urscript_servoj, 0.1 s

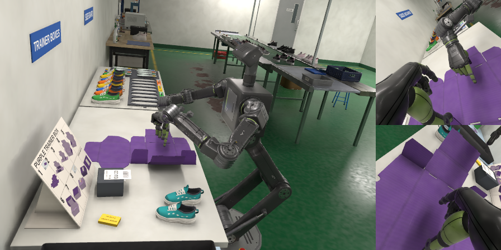R joints 56 37 -64 103 83 -67 -29, 430 -57 56, -1 -1 -100, 9 100 -1, 68, tips 15 -13 122, 16 97 126, 6 43 74, -10 40 66, -22 39 59. L joints 59 48 -45 102 104 -66 -36, 476 120 204, 7 -31 -95, -21 92 -32, 48, tips 16 -4 122, 15 -89 123, 6 -43 74, -10 -41 66, -21 -39 60. Torso joints 394. Base. Camera 637 1528 839, -19 -90 -39, -98 15 12
servoj([0.9789, 0.6528, -1.1097, 1.8005, 1.4407, -1.1692, -0.5123]) # right
rq_move(74) # right
set_thumb([0.015, -0.013, 0.122]) # right
set_index([0.016, 0.097, 0.126]) # right
set_middle([0.006, 0.043, 0.074]) # right
set_ring([-0.010, 0.040, 0.066]) # right
set_little([-0.022, 0.039, 0.059]) # right
servoj([1.0236, 0.8411, -0.7897, 1.7751, 1.8144, -1.1556, -0.6214]) # left
rq_move(129) # left
set_thumb([0.016, -0.004, 0.122]) # left
set_index([0.015, -0.089, 0.123]) # left
set_middle([0.006, -0.043, 0.074]) # left
set_ring([-0.010, -0.041, 0.066]) # left
set_little([-0.021, -0.039, 0.060]) # left
set_torso([0.394])
set_base([0.000, 0.000, 0.0000])

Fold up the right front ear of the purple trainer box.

servoj([0.9369, 0.8132, -1.0565, 1.9442, 1.4997, -1.1640, -0.5152]) # right
rq_move(79) # right
set_thumb([0.015, -0.009, 0.124]) # right
set_index([0.015, 0.101, 0.125]) # right
set_little([-0.021, 0.038, 0.059]) # right
servoj([1.0674, 0.7433, -0.9061, 1.7945, 1.6789, -1.1734, -0.5230]) # left
rq_move(105) # left
set_thumb([0.015, 0.001, 0.125]) # left
set_index([0.015, -0.095, 0.125]) # left
set_middle([0.006, -0.043, 0.075]) # left
set_little([-0.021, -0.040, 0.059]) # left
set_base([0.000, 0.000, 0.0003])
